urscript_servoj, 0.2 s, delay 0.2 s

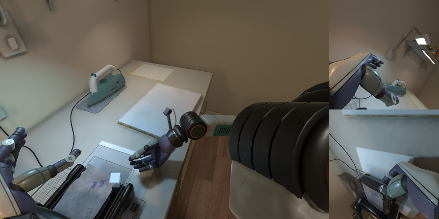R joints 44 -3 -79 94 49 -45 153, 306 366 74, -22 97 8, 19 12 -97, 0, tips 15 43 121, 21 56 121, 4 53 123, -12 51 117, -27 54 107. L joints -29 12 79 126 108 -48 19, 251 523 267, 89 -44 -15, -46 -83 -32, 93, tips 15 10 122, 21 -103 119, 4 -105 123, -13 -106 119, -28 -102 98. Torso joints 332. Camera -15 364 521, 74 -24 -62, -30 -95 1
servoj([0.7762, -0.0497, -1.3725, 1.6366, 0.8549, -0.7788, 2.6757]) # right
rq_move(255) # right
set_thumb([0.015, 0.043, 0.121]) # right
set_index([0.021, 0.056, 0.121]) # right
set_middle([0.004, 0.053, 0.123]) # right
set_ring([-0.012, 0.051, 0.117]) # right
set_little([-0.027, 0.054, 0.107]) # right
servoj([-0.5001, 0.2029, 1.3773, 2.1991, 1.8817, -0.8337, 0.3337]) # left
rq_move(0) # left
set_thumb([0.015, 0.010, 0.122]) # left
set_index([0.021, -0.103, 0.119]) # left
set_middle([0.004, -0.105, 0.123]) # left
set_ring([-0.013, -0.106, 0.119]) # left
set_little([-0.028, -0.102, 0.098]) # left
set_torso([0.332])

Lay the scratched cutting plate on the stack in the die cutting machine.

servoj([0.7919, -0.0554, -1.3975, 1.6343, 0.8447, -0.7627, 2.7066]) # right
set_thumb([0.013, 0.070, 0.105]) # right
set_index([0.020, 0.046, 0.118]) # right
set_middle([0.005, 0.045, 0.118]) # right
servoj([-0.4998, 0.2025, 1.3766, 2.1985, 1.8816, -0.8340, 0.3325]) # left
